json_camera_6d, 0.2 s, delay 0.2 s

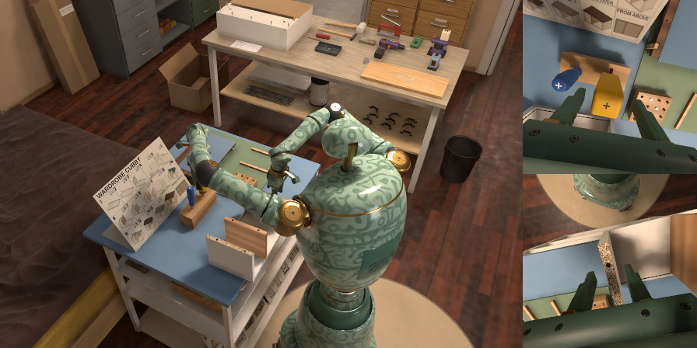R 66 82 1899, -2 72 69, -45 61 -65, 44. L -259 -8 1958, -3 71 70, 47 -61 64, 75. Base. Camera 1562, 0 -72 -69
{"right": {"position": [0.066, 0.082, 1.899], "rotation": [0.894, 0.322, -0.310, -0.447, 0.610, -0.654], "gripper": 0.044}, "left": {"position": [-0.259, -0.008, 1.958], "rotation": [-0.883, -0.349, 0.314, 0.468, -0.610, 0.640], "gripper": 0.075}, "base": [0.000, 0.000, 0.000]}

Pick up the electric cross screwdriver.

{"right": {"position": [0.066, 0.081, 1.899], "rotation": [0.894, 0.322, -0.310, -0.447, 0.610, -0.654], "gripper": 0.044}, "left": {"position": [-0.260, 0.027, 1.993], "rotation": [-0.883, -0.349, 0.313, 0.468, -0.610, 0.639], "gripper": 0.075}, "base": [0.000, 0.000, 0.000]}
